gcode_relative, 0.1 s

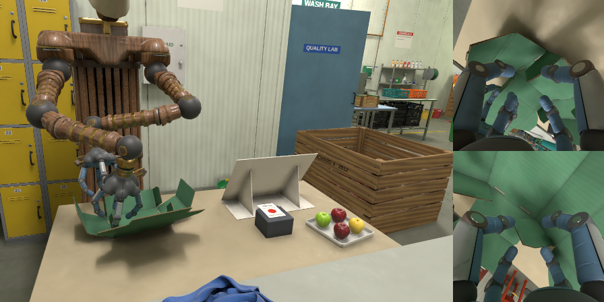R 759 -67 106, -23 -19 -96, 97 -13 -21, 75, tips 0 -46 179, 46 0 179, 0 49 179, -45 0 179. L 587 -94 129, 52 4 -85, -85 -8 -52, 71, tips 0 44 178, 46 0 179, 0 -46 179, -46 0 178. Base. Camera 1842 -153 682, -86 42 -29, 42 91 5

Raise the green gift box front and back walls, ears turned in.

T1 G91 G1 X-9.3 Y0.1 Z3.7 A0.4 B0.1 C-1.7 S71.4
T1 M100 (middle) -0.3 -1.2 0.3
T2 G91 G1 X0.0 Y0.0 Z0.0 A0.0 B0.0 C0.0 S72.5
